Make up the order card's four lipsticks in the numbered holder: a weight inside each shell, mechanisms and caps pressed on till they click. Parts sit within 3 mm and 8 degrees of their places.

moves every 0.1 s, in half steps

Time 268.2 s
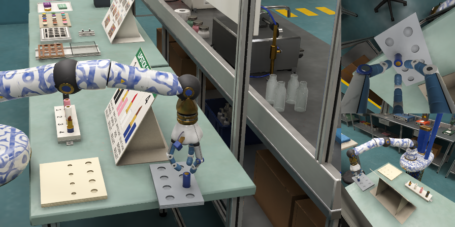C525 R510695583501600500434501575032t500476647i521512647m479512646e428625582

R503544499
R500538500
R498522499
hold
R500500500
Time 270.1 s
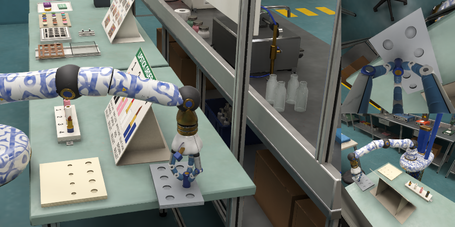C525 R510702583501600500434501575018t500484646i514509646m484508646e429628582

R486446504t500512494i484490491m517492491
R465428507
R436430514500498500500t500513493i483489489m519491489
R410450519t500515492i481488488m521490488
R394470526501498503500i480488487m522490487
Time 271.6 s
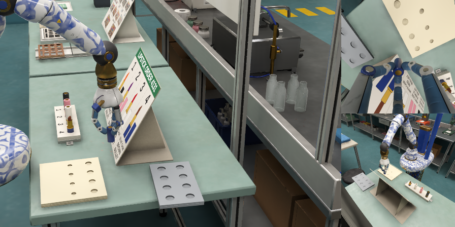C525 R448680616502600500431501572018t500484646i514509646m484508646e387571588

R424488585501498503500
R426488586
R428486587501498503500
R430486591
R430486591
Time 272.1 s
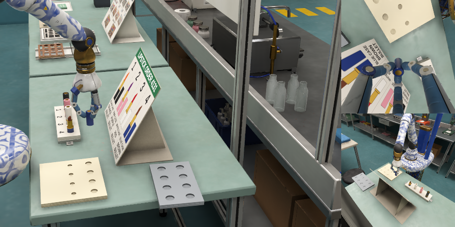C525 R430677638501600500430501571018t500484646i514509646m484508646e378566597

R430488591502498501500m522491487
R431488589
R435490587502498501500
R439494580501498503500
R451502564
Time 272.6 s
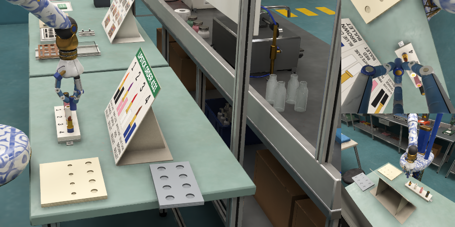C525 R412674661501600500429501570018t500484646i514509646m485509646e375566605

R472514539
R488518516
R498512503
hold
hold
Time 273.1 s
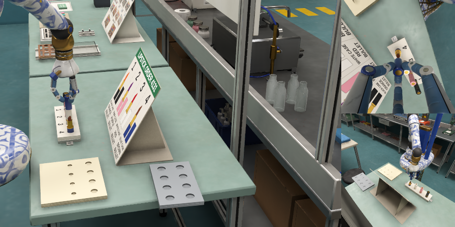C525 R409677667500600500428500570018t500484646i514509646m485509646e378567608

hold
hold
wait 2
R499512497
R498524496
R499534497
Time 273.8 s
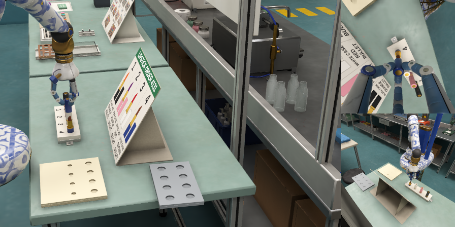C525 R408680666500600500428500570018t500484646i514509646m485509646e379568608

R500536500
R500534500497500501500
R500528500
R500516500
hold
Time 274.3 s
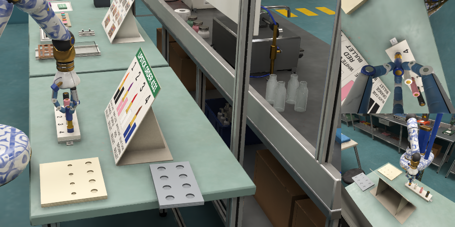C525 R408687666500600499428500570018t500484646i514509646m485509646e384571611

hold
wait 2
R500504500
R500508500e509504496
R500510500e511504497
R500510500
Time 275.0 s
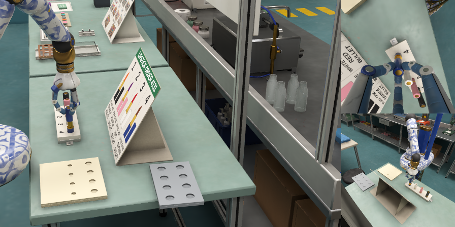C525 R409689666500600499428500570017t500484646i514509646m485509646e385571611

R498512499
R500514500i479489487m521492488
R500512500
R500510500
R500510500
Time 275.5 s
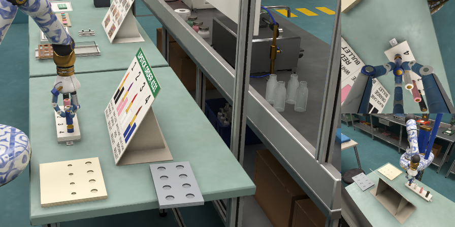C525 R408692666500600499428501570018t500484646i515509646m486509645e387572613

R500510500
R500510500
R500510500
R500510500
R498510499
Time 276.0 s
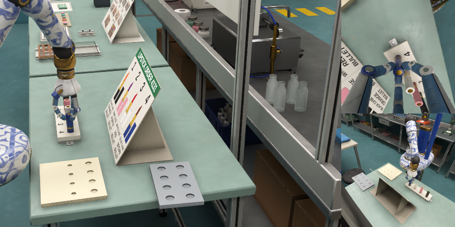C525 R409694666500600499428501570017t500484645i515509646m485509645e388574614

R498512499
R500514500
R500518500
R501520498500500500500
R500498500i480488488m519488489
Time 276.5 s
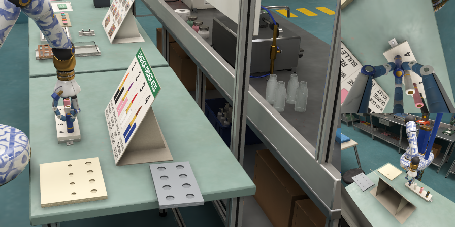C525 R409695666500600500428501570017t500485645i514509645m486510645e389574614

hold
R500502500
hold
hold
hold
Rt500509496i488492494m513493494
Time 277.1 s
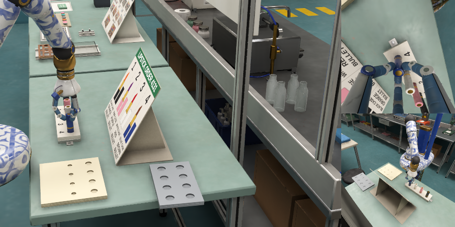C525 R408695666500600499428501570018t500484645i514509645m485509645e388574614

R499500497t500502499i498499499m502499499
R499498497t500499500i501500500m499500500
R500498500t500499500i501501500m499501500
R500498500t500498500i501501500m499501500
R500494500t500498500i502501500m498501500
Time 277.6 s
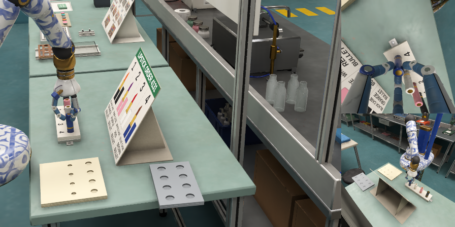C525 R408694666500600499428501570023t500482646i516511646m482510646e388573614

R500478500t500491500i507503500m493504500
R503460495501500498500t500488500i510505500m490506500
R523460469504502493500t500490501m492505501
R544474440504504489500t500494501i506503501
R560490422504504489500
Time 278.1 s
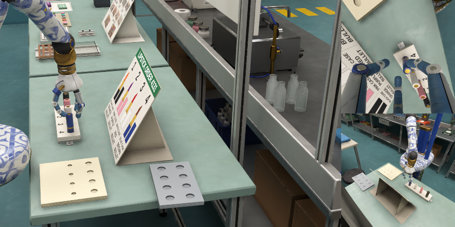C525 R415687658506600502430503571046t500469647i526516646m473515647e382569607

R566502416503504490500
R568508412i501500500
R569508411500502496500
R568508412501502494500
R568508412501504494500
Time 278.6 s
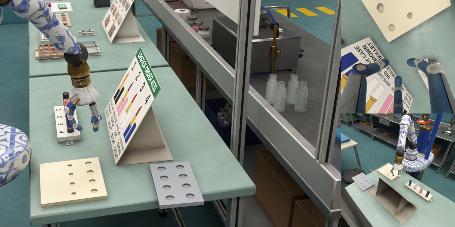C525 R432689635511599504431504573047t500469647i527516647m473516647e382568597

R570508413500504496500
R571510414502504497500
R571510414500502496500
R571508414500502496500
R574508418500502496500
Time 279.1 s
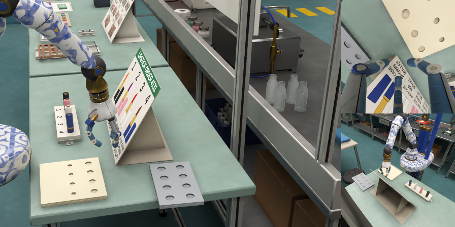C525 R451691613513599505433505574047t500469647i528516647m473516647e389572586

R575508419500504496500
R575508419500504496500
R575508419
R577510420502502497500
R581510422500502496500
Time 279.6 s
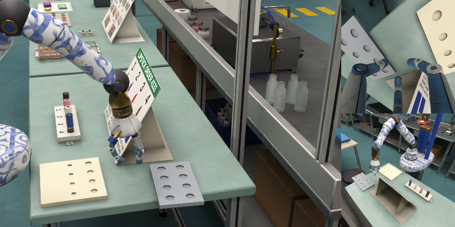C525 R470694591515599506435505576047t500469647i528516647m473516647e398581573

R581510425500502496500
R584508429500502496500
R579512433500504496500
R568516443
R547522463
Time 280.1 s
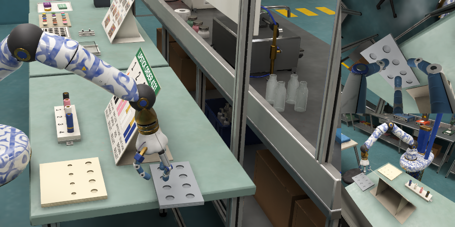C525 R490697574517598506437506577047t500469647i528516647m473516647e408595564

R525524482
R508516495
R502506501501500498500
R499500502501500498500
hold
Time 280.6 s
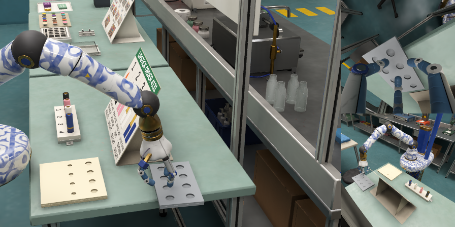C525 R492700573518598507437506577047t500469647i528516647m473516647e410599563

hold
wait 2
R502510501
R503522499
R503530499
R501534498
